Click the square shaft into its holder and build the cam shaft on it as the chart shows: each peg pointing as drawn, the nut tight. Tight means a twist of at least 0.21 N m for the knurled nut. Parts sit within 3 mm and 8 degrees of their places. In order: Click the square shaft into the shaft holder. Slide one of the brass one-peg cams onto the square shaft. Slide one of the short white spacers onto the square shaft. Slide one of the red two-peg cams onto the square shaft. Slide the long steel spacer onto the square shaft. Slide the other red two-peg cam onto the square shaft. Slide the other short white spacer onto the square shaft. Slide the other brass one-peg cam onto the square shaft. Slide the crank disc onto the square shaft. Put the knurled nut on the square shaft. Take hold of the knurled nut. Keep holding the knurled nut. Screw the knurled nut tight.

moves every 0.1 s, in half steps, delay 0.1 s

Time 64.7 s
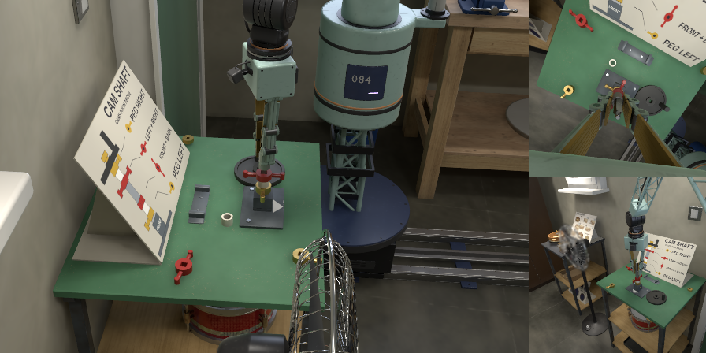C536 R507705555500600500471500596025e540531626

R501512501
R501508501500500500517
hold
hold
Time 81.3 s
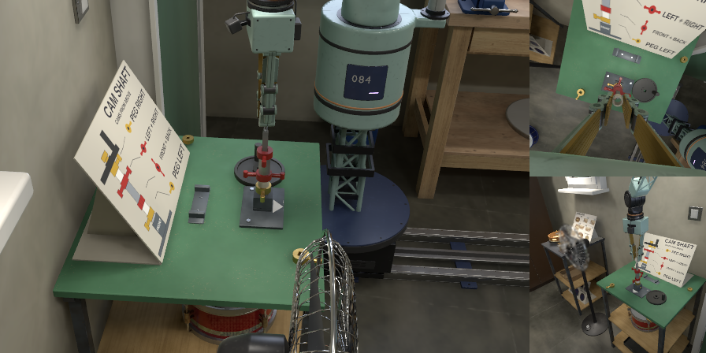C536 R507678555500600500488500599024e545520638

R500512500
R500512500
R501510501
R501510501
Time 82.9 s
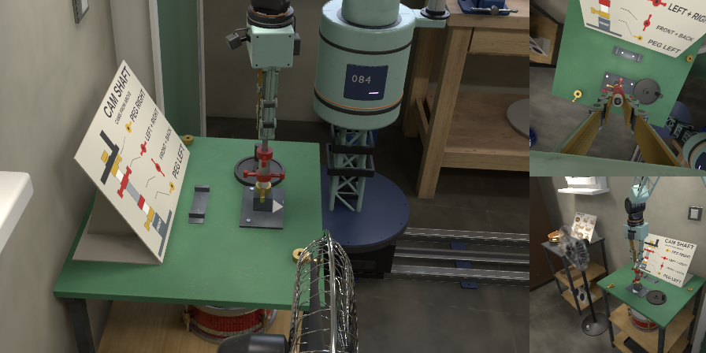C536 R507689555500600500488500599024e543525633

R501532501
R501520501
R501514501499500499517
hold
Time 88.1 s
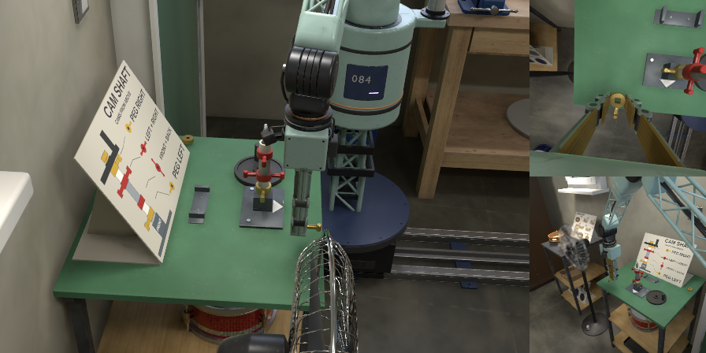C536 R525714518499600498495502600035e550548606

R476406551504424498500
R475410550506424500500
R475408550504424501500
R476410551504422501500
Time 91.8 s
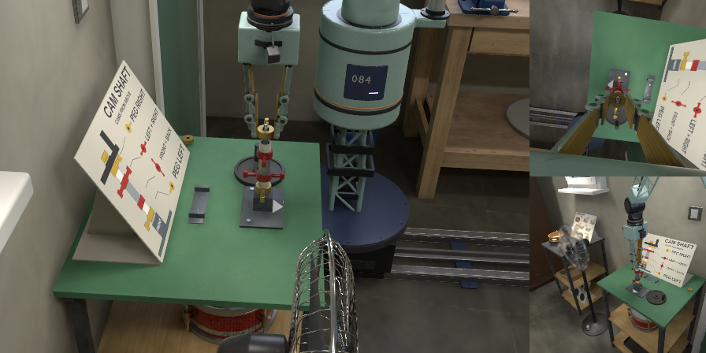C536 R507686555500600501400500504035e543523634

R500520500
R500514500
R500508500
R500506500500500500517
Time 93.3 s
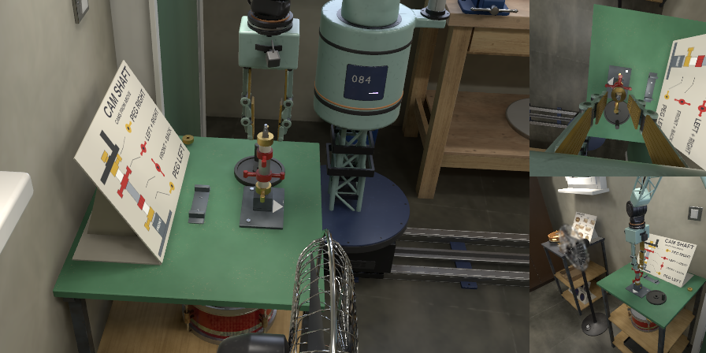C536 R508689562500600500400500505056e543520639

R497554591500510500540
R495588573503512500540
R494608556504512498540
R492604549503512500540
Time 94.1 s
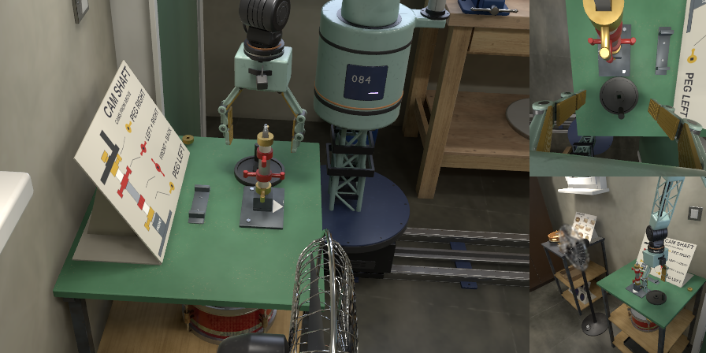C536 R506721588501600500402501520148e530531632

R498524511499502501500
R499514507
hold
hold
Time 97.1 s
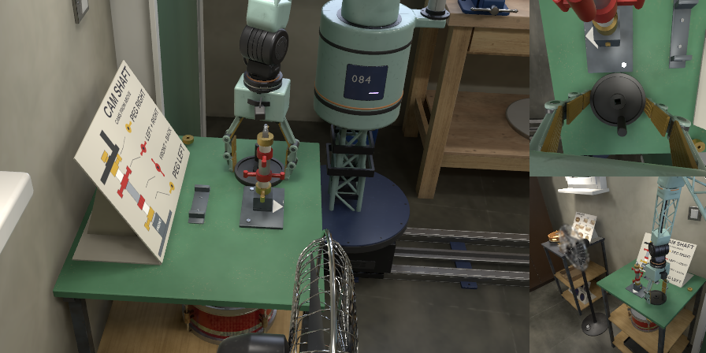C536 R505738590500600499402500521129e524542623

R500420500501504499500
R500406497501504499500
R500392494503504500500
R501384493501506499500
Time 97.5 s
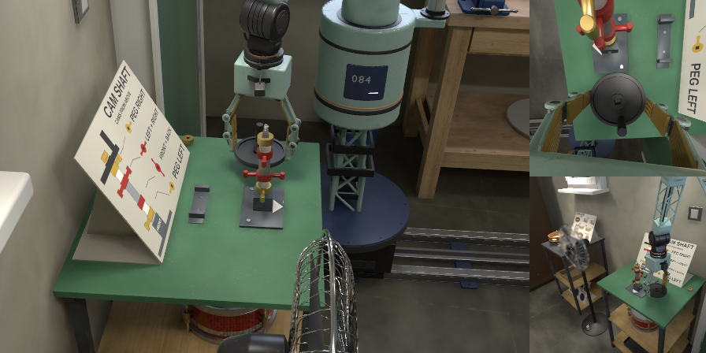C536 R505718589500600499403500524129e531528635

R501382493501508499500
R498382493501508499500
R501380487501508499500
R500382476501508499500
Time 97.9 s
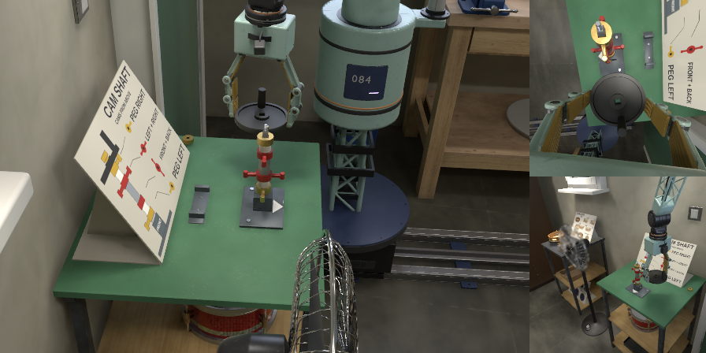C536 R505692588500600499405500530129e541513650

R503400449503508500500
R502422422503506500500
R505460403501504499500
R506488396
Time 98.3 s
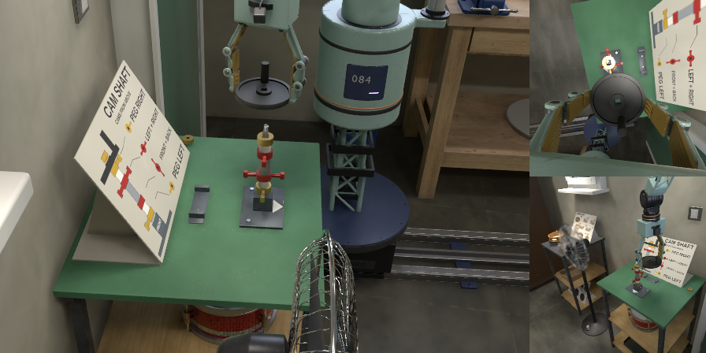C536 R506675573500600501406500535129e546512651

R505506403497502500500
R504510423
R503514449
R501520469
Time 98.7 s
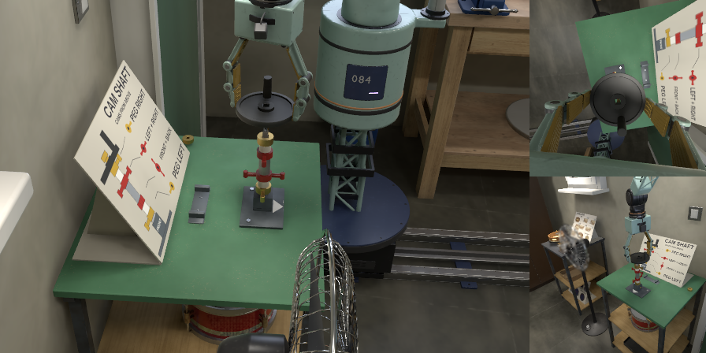C536 R507677556500600501407499536129e546519640

R501518487
R501514496
R500506500
hold
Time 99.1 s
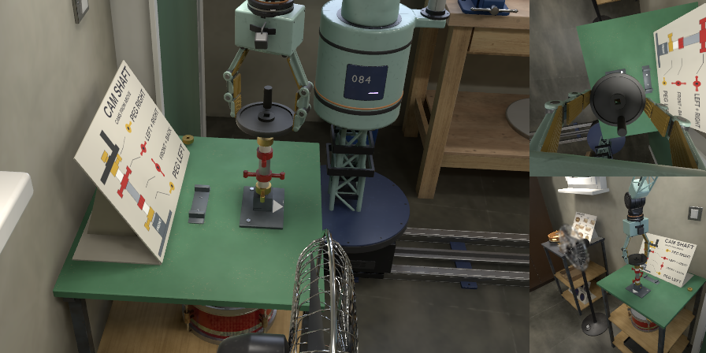C536 R507680555500600500407500536129e545520638

hold
hold
R500500500
R500504500
R500508500
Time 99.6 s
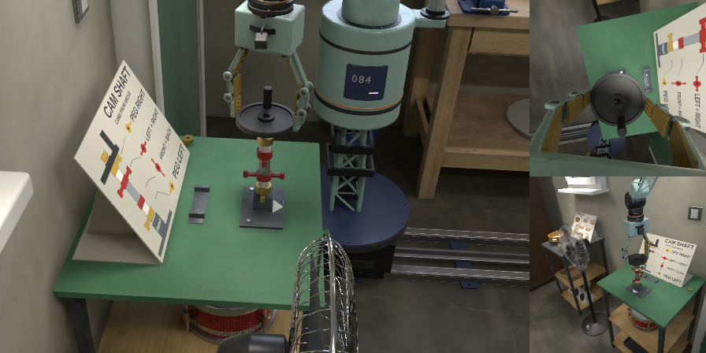C536 R507680555500600500407500536129e545520638

R500512500
R500510500
R500510500
R500510500
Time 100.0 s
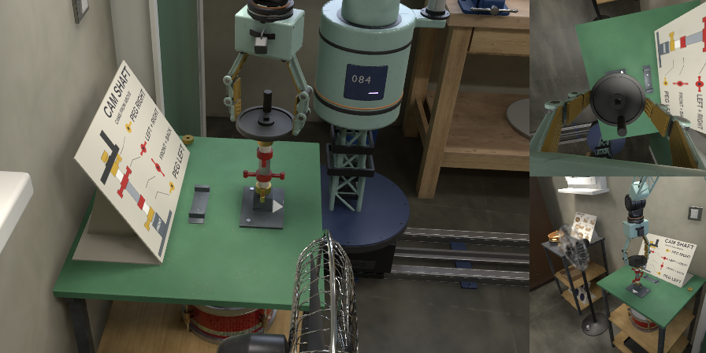C536 R507683555500600500407500536129e544521637

R499510499
R500510500
R500510500
R500510500
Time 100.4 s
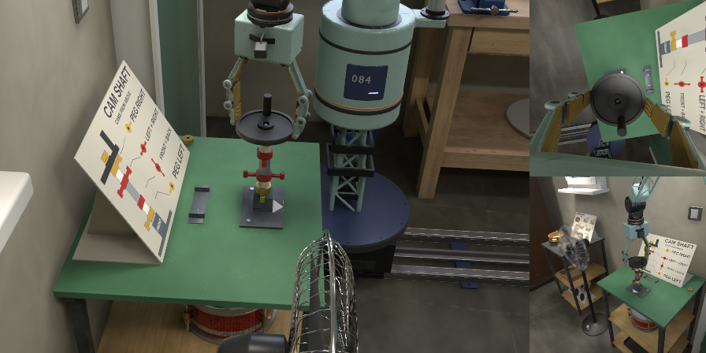C536 R507685555500600500407500536129e544522635

R500510500
R500510500
R500510500
R500510500
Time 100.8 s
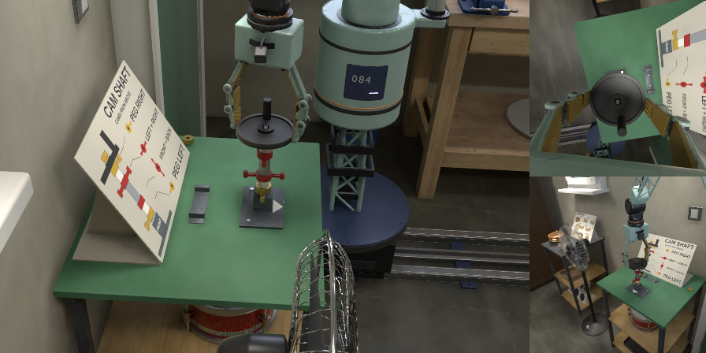C536 R507688555500600500407500536129e543523634

hold
hold
hold
hold
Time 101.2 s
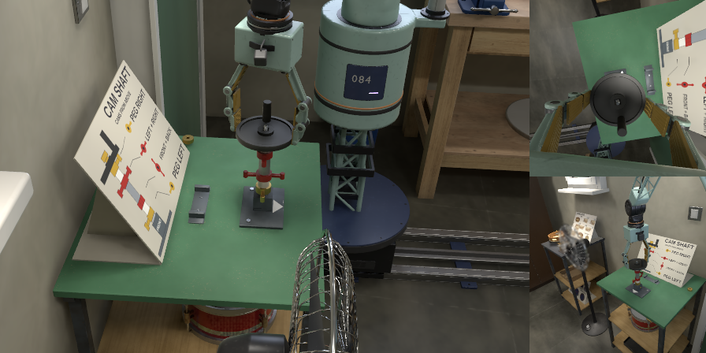C536 R507688555500600500407500536129e543524634

R500502500
R500504500500500500517
hold
hold
hold
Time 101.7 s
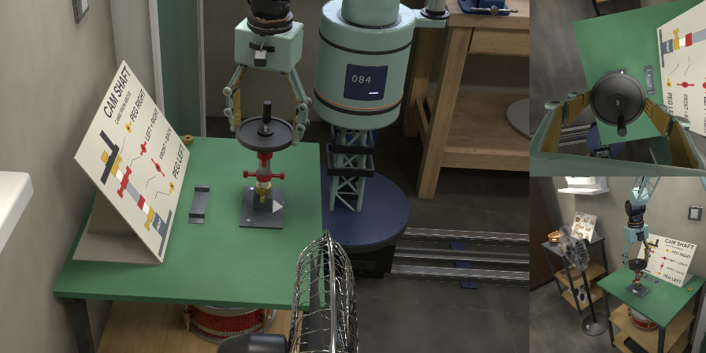C536 R507689555500600500407500536133e543524634

hold
hold
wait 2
R508492521
R514486544
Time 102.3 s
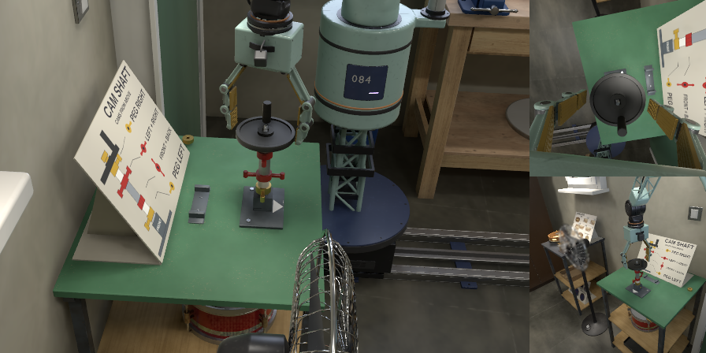C536 R508689556500600500407500536146e544523635

R513480576500498500500
R503488593500494500500
R476510599501488499500
R448532593501482499460
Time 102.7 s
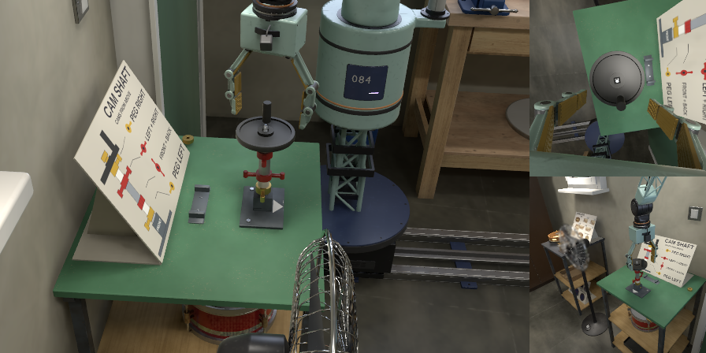C536 R509686572499600498405500532146e544515646

R424550583504480498460
R420550579504480498460
R419552573504480501460
R419554573503480503460
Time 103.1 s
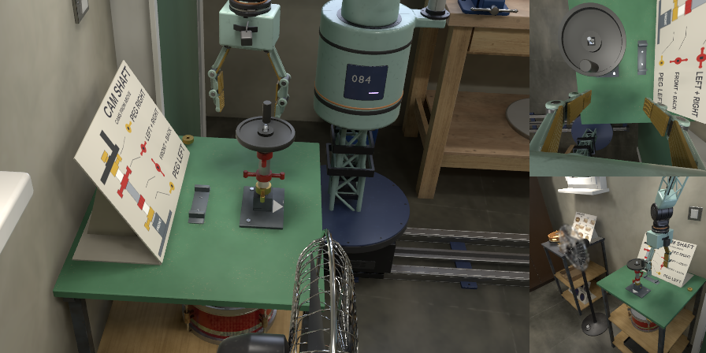C536 R493696590501600499402502518113e530518650

R419552573503480503460
R418554574503480503460
R418556574502480504471
R419554573502480504500
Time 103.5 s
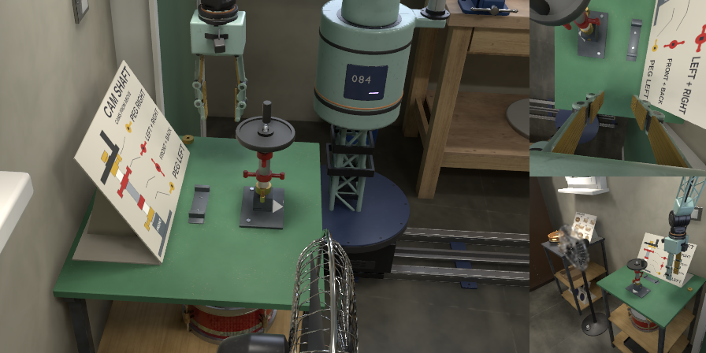C536 R476708606502600499400502502055e514524653

R426558568502480504500
R434560559502482504500
R449558546502488504500
R464554532502492504500
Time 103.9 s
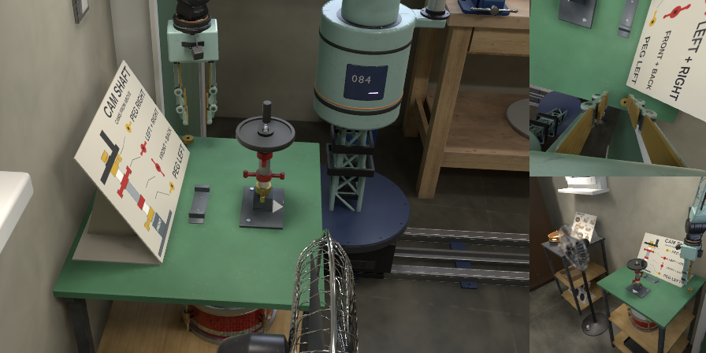C536 R461720620502600499401502488048e499532656

R478546518503494505500
R489536509
R494522500
R497514500
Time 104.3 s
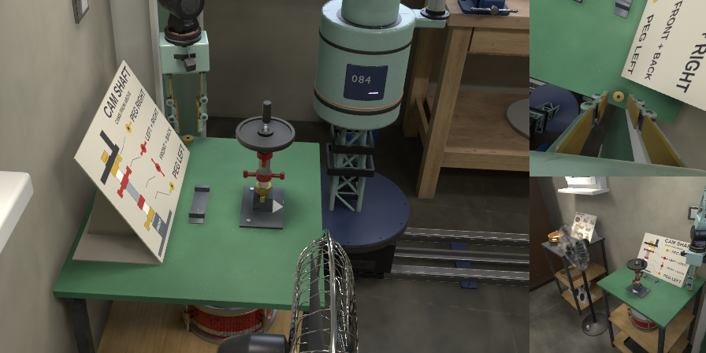C536 R457729623501600500401501485048e494537654

hold
R500502500500500500500
hold
hold
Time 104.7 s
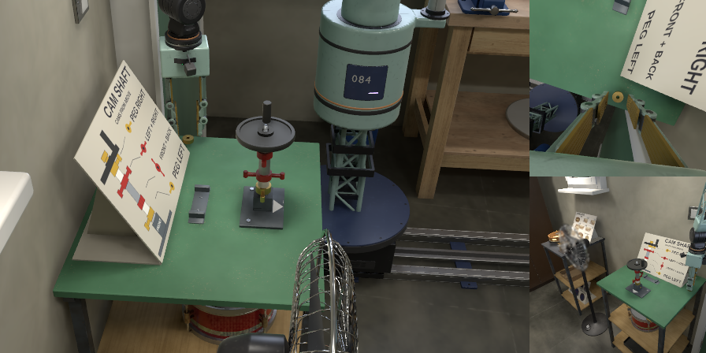C536 R457730623500600500401500485048e494538654

R499512499
R499524499
R499526499
R501518501
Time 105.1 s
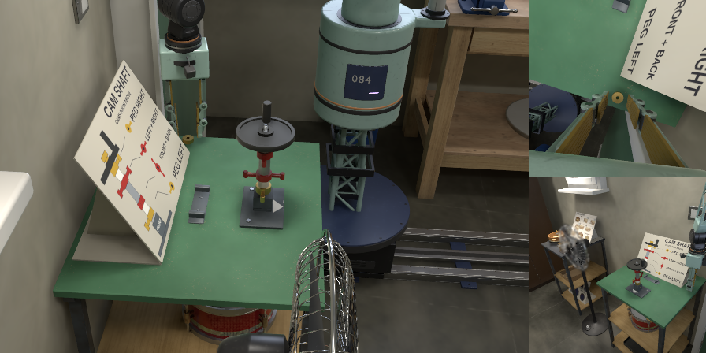C536 R456734623500600500401501485048e491541652

R501510501
R500506500
hold
R500500500500500500460
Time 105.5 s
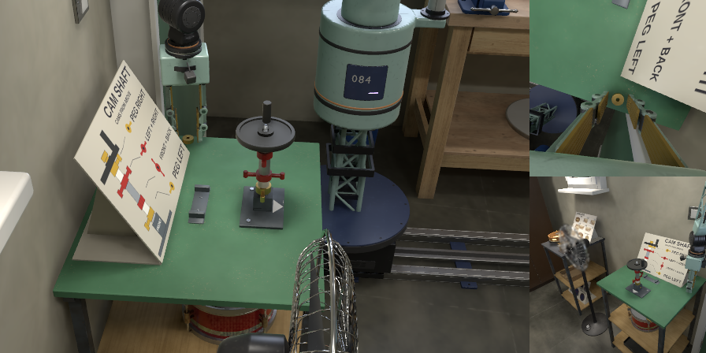C536 R456736623500600500401500485048e491542651

R500500500500500500460
R500500500500500500460
R500500500500500500460
hold
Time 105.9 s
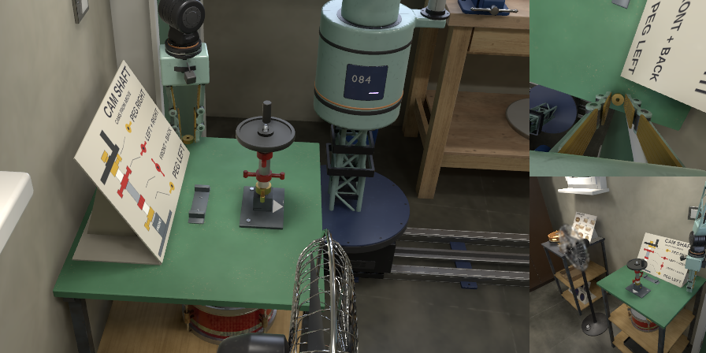C536 R456736623500600500401500485029e491542651

hold
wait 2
R499476499
R500446500
R501412501
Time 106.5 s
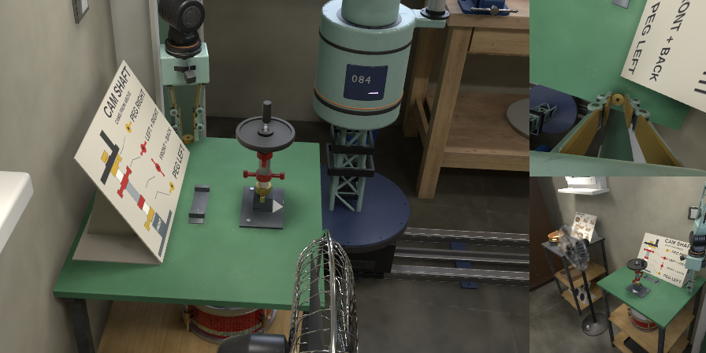C536 R456732623500600500401500485028e494538654

R500394500500500500500
R501380501
R500376500
R500374500
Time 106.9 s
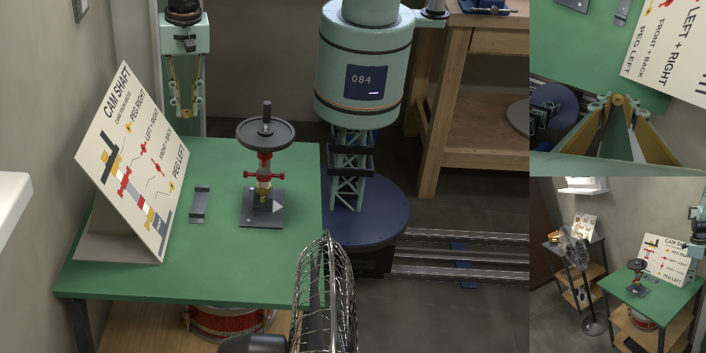C536 R457709623499600499401499485028e507522665

R500374500
R500376500
R502378494503498497500
R517386475503492497500
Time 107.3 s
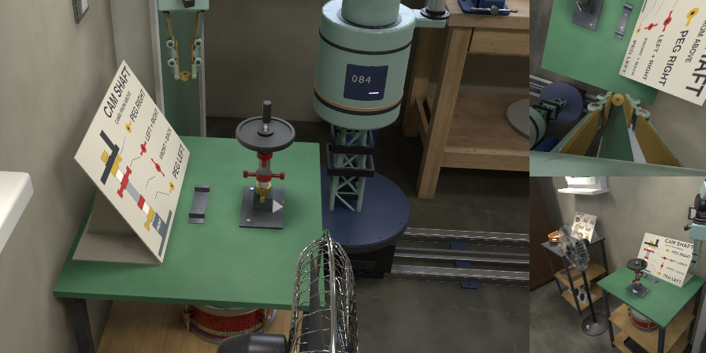C536 R456681623499600499401499484028e521509676

R535404451501486499500
R556442424501480499500
R569474406501474499500
R573496396500470497500
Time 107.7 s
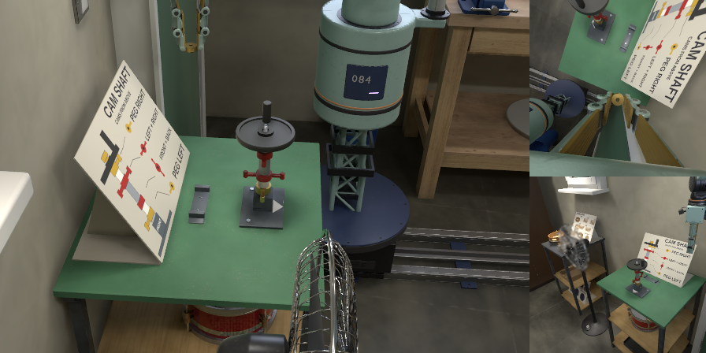C536 R466664611499600500404499473028e533505674

R576500396500470497500
R576502396497470497500
R576502396496470496500
R574500398496470496500
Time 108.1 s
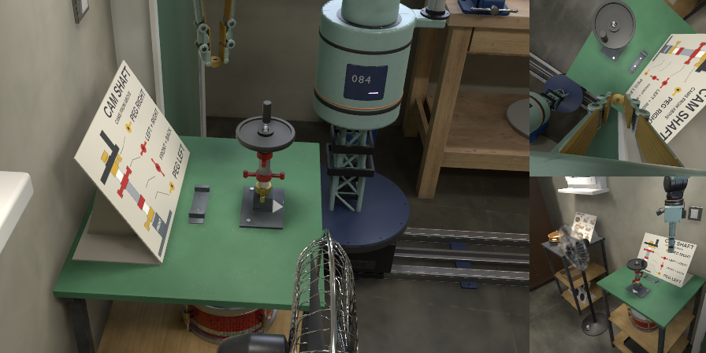C536 R482664589499600502412500452028e539508662

R574502398496472496500
R574502398497472497500
R572504403497472497500
R563512417497476497500
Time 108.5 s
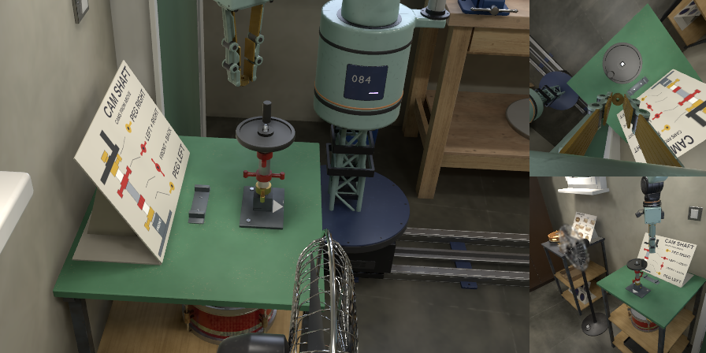C536 R498663567499600502425500434028e545512650

R550520432496482499500
R530532457494488498500
R514542481
R502544494497498497500
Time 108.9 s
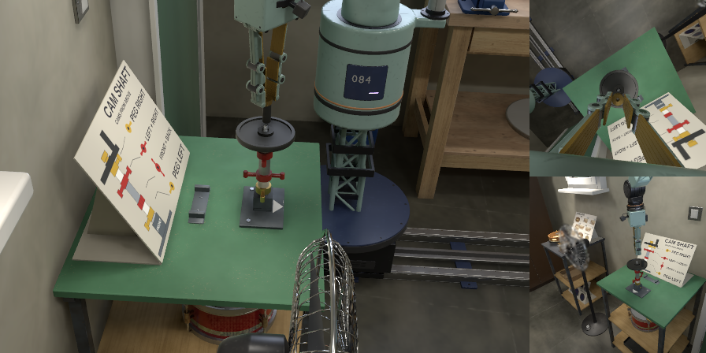C536 R507669555499600501433500426028e547517642

R500538500
R500526500
R500514500
hold
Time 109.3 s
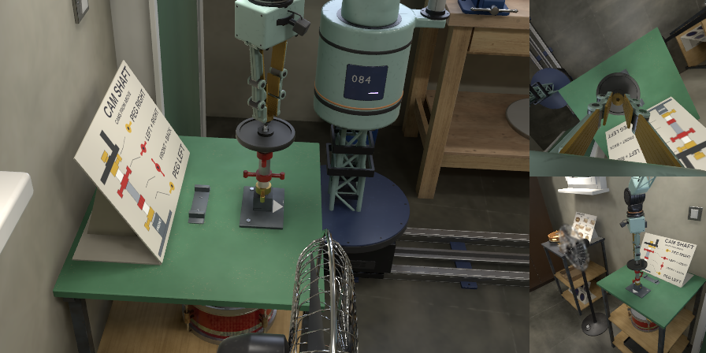C536 R507676555500600500433500425028e546519639

R499502501
hold
R500500500
hold
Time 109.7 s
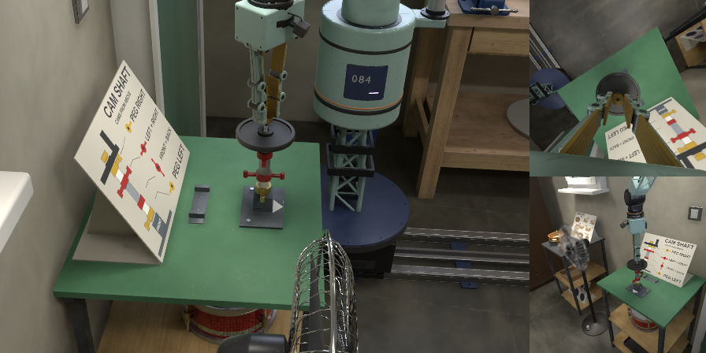C536 R507676555500600500433500425028e546519639

R500504500
R500508500
R500510500
R500510500
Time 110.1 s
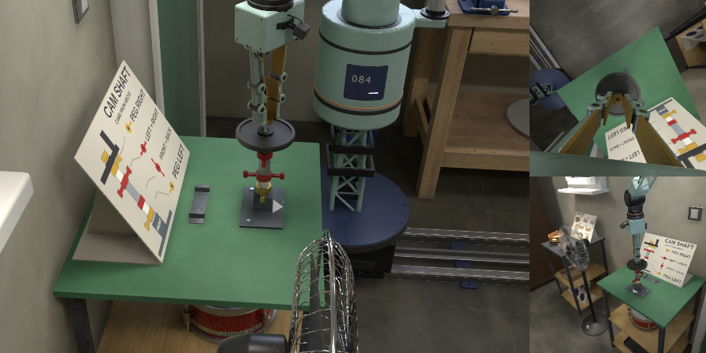C536 R507678555500600500433500425028e545520638

R500510500
R500510500
R500508500
R500508500
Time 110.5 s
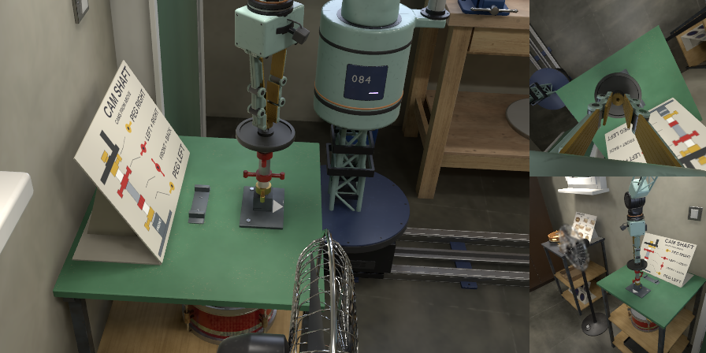C536 R507680555500600500433500425029e545520637

hold
R500500500
hold
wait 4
R500500500500532500500
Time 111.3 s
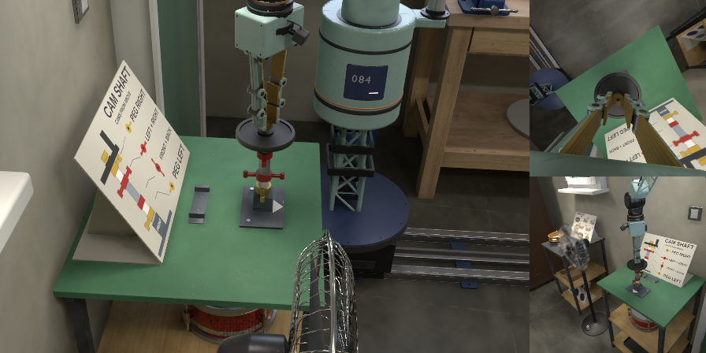C536 R507680555500600500433500425028e545520637

R500500500500566500500
R500502500500578500500
R500502500500576500500
R500502500500576500500
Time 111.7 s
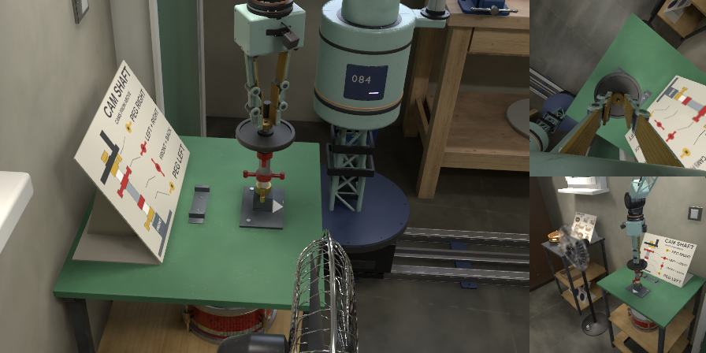C536 R507680555500600500405500470028e545520637

R500502500500578500500
R499502499500578500500
R499502499500576500500
R499502499500576500500
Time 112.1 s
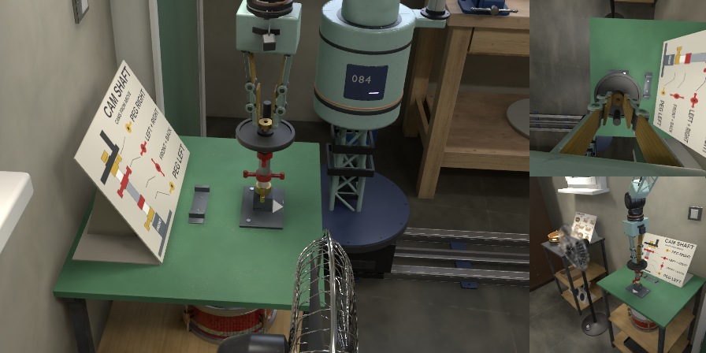C536 R507680555500600500404500528028e545521637

R500502500500578500500
R499502499500578500500
R499502499500572500500
R499502499500544500500
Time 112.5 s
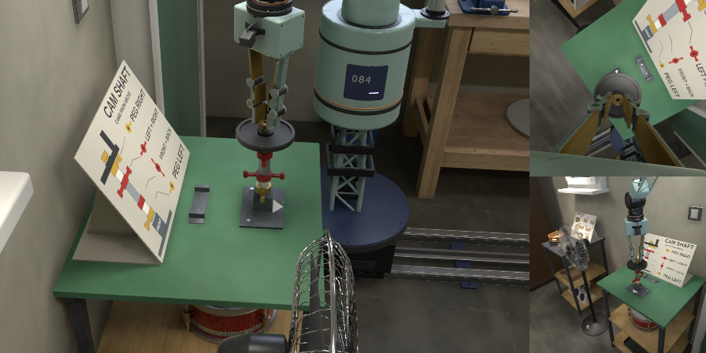C536 R507680555501600500435500576028e545521637

hold
hold
R499500499499500501500
hold
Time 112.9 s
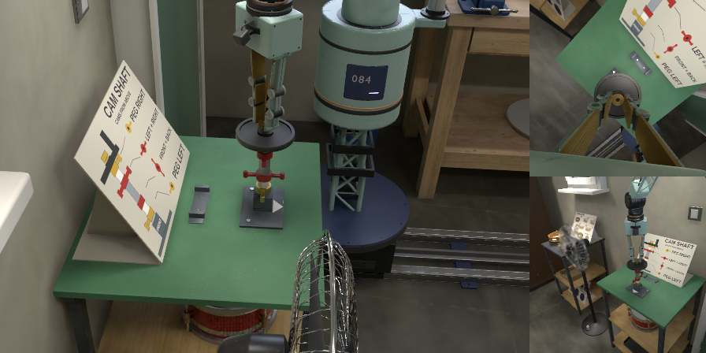C536 R507680555500600500441500581028e545520638

hold
R499502499500466500510
R499502499500432500506
R499502499500418500500
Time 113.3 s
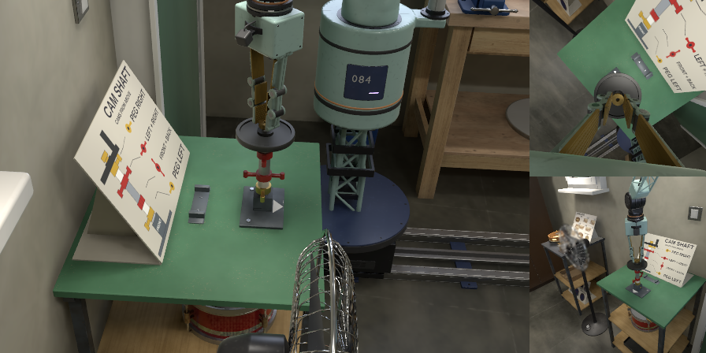C536 R507680554500600500423500564036e545521637

R500500500500418500500
R500500500499418501500
R500500500499420501500
R501500501500420500500
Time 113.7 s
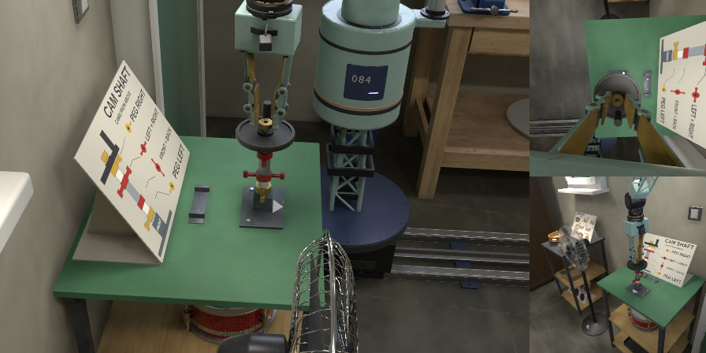C536 R507680554500600500400500500035e545520637

R501502501500420500500
R500502500500420500500
R500502500500420500500
R500502500500420500500
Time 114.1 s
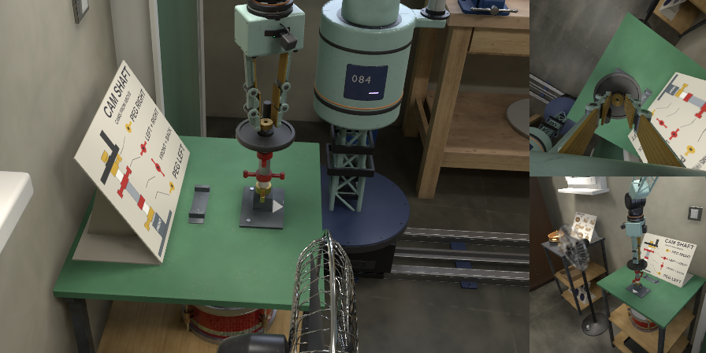C536 R507681554500600500414500448035e545521637

R501502501500452500490
R500500500500516500500
R500500500500564500500
R500500500500580500500
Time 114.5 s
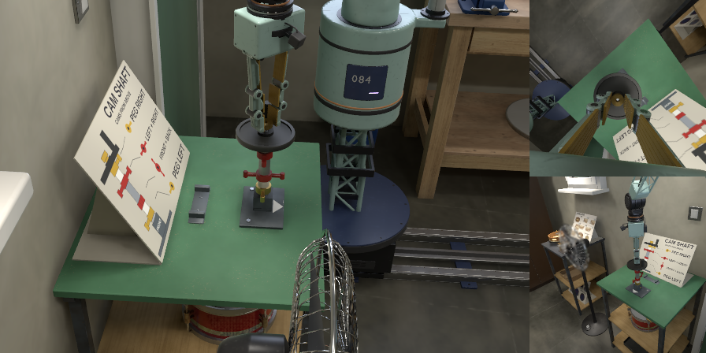C536 R507681554500600500410500456029e545521637

R500500500500582500500
R499500499500582500500
R499500499500580500494
R499500499500580500500
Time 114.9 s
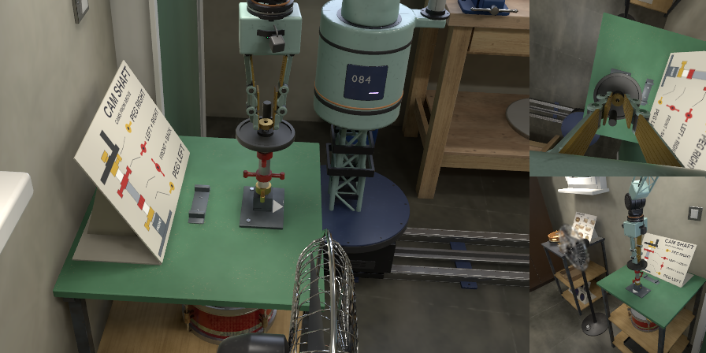C536 R507681554500600500400500509029e545521637

R500500500500580500500
R500500500500580500500
R499500499500580500500
R499500499500576500510
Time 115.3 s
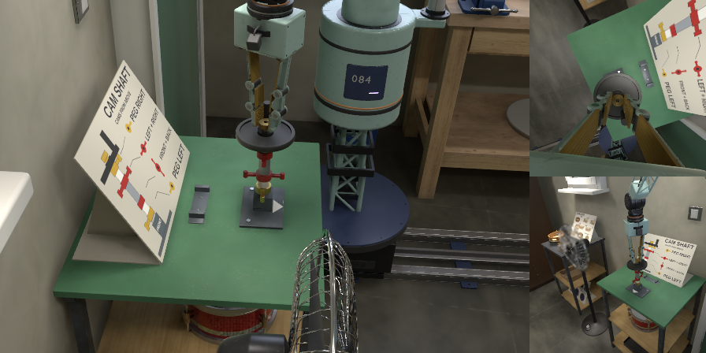C536 R507681554500600500424500565029e545521637

R500500500500526500506
R500500500500460500500
R500500500500426500500
R500500500500418500500
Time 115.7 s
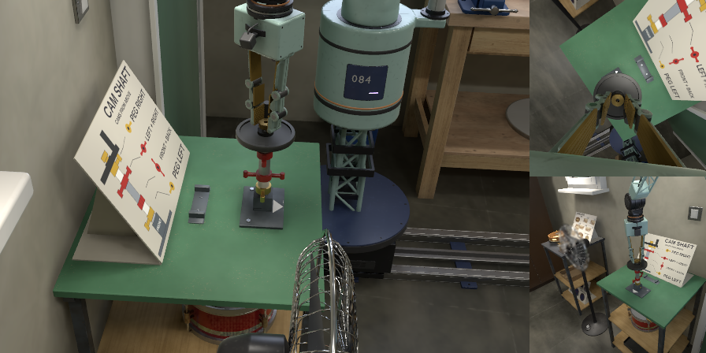C536 R507681554500600500412500547035e545521637

R500500500500418500500
R500500500500420500500
R500500500500420500500
R500500500500420500500
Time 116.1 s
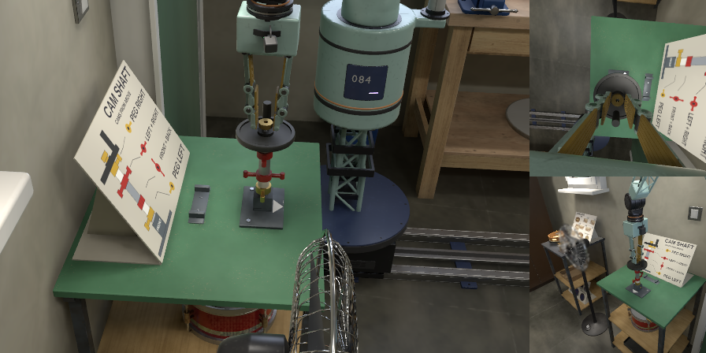C536 R507681554500600500400500495035e545521637

R500500500500420500500
R500500500500420500500
R501500501500420500500
R501500501500440500490
